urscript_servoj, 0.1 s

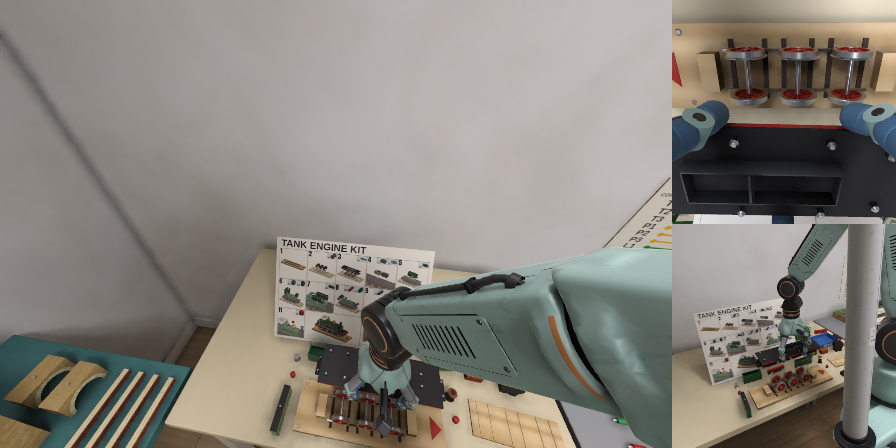R joints -33 3 136 -10 34 -19, 254 168 145, 1 -1 -100, 50 86 0, 94, tips 0 -49 147, 41 27 148, -59 33 147. Torso joints 256. Base. Camera 58 224 716, 77 12 -63, 16 -99 0
servoj([-0.5743, 0.0497, 2.3674, -0.1782, 0.5980, -0.3271])
rq_move(86)
set_thumb([0.000, -0.049, 0.147])
set_index([0.041, 0.027, 0.148])
set_middle([-0.059, 0.033, 0.147])
set_torso([0.256])
set_base([0.000, 0.000, 0.0000])

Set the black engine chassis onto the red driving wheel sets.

servoj([-0.6451, 0.0811, 2.4382, -0.2144, 0.5050, -0.2171])
rq_move(112)
set_thumb([0.000, -0.043, 0.146])
set_index([0.029, 0.026, 0.147])
set_middle([-0.041, 0.023, 0.149])
